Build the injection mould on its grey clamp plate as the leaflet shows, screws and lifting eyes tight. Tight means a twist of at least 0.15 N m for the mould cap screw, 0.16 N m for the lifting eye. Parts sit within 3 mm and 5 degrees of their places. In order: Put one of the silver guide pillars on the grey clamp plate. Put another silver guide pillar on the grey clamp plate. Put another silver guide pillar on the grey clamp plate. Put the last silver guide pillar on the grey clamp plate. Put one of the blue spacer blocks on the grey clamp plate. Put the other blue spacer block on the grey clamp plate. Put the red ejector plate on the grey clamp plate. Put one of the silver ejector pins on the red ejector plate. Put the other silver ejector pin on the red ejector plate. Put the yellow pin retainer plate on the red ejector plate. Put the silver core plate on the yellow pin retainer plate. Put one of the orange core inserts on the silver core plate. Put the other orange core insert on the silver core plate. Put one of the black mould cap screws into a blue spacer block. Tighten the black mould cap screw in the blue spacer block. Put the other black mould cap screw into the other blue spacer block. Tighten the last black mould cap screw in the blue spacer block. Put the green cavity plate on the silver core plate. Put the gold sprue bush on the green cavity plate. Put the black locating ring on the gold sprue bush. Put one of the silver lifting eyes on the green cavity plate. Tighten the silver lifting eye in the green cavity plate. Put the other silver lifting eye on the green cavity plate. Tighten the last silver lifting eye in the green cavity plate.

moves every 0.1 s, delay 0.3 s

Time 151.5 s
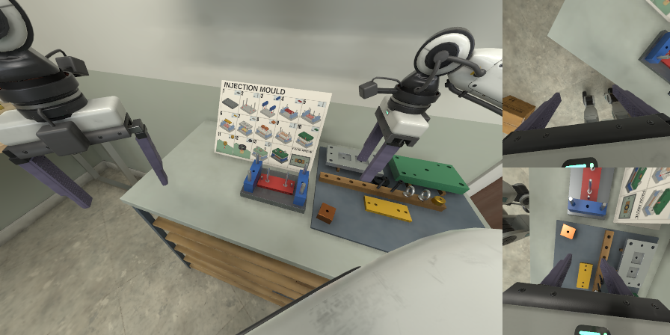C545 R579586334499600500533500594070e627538284 L436572307500600500592500539128e386519253

R537537491e506500468
R533538492e504500475
R527536494e503499481
R516527496501501500500e501499489
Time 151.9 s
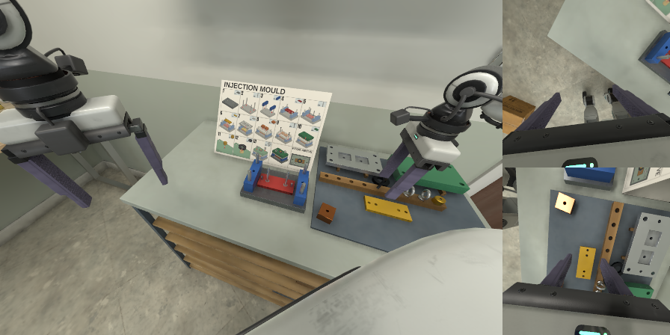C545 R598599329500600500533500594070e632539265 L436571307500600500592500539128e386519253

R507518498e501500495
R502509500
hold
hold
